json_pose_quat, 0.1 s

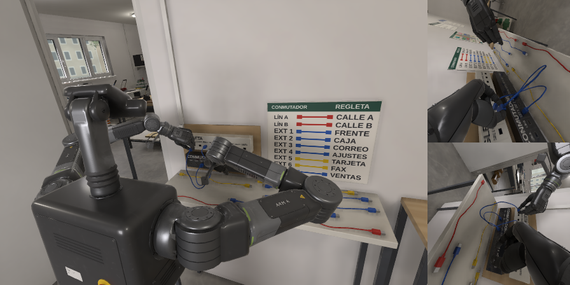R 461 -99 1024, 60 -22 -77, 34 94 0, 9, tips 15 30 125, 15 64 126, 6 43 74, -10 40 66, -22 39 60. L 578 110 1060, 62 0 -79, 0 100 0, 2, tips 15 -35 124, 16 -60 126, 6 -44 67, -10 -41 60, -22 -40 54. Base. Camera -258 -414 1456, 84 40 -36, 39 -92 -10
{"right": {"position": [0.461, -0.099, 1.024], "rotation": [0.336, 0.164, 0.926, -0.058], "gripper": 0.009, "thumb": [0.015, 0.030, 0.125], "index": [0.015, 0.064, 0.126], "middle": [0.006, 0.043, 0.074], "ring": [-0.010, 0.040, 0.066], "little": [-0.022, 0.039, 0.060]}, "left": {"position": [0.578, 0.110, 1.060], "rotation": [0.326, 0.002, 0.945, -0.001], "gripper": 0.002, "thumb": [0.015, -0.035, 0.124], "index": [0.016, -0.060, 0.126], "middle": [0.006, -0.044, 0.067], "ring": [-0.010, -0.041, 0.060], "little": [-0.022, -0.040, 0.054]}, "base": [0.000, 0.000, 0.000]}

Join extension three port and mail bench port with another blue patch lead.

{"right": {"position": [0.460, -0.099, 1.024], "rotation": [0.336, 0.163, 0.926, -0.057], "thumb": [0.015, 0.030, 0.124], "index": [0.015, 0.064, 0.125], "little": [-0.021, 0.039, 0.059]}, "left": {"position": [0.606, 0.108, 1.049], "rotation": [0.321, 0.002, 0.947, 0.000], "gripper": 0.000, "thumb": [0.016, -0.045, 0.121], "index": [0.017, -0.050, 0.123], "middle": [0.006, -0.044, 0.066], "ring": [-0.010, -0.042, 0.058], "little": [-0.021, -0.041, 0.053]}}
